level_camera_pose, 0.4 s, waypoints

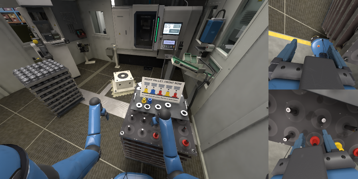R 177 706 360, -4 97 23, 98 -1 21, 54. L -289 733 426, 0 100 0, 100 0 -7, 94. Base. Camera 911, 0 67 74, 100 0 0
R544676340496597523598499521054 L428683357500600500600500493094 B500500500

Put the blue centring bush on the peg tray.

R542663372493597522592498538054
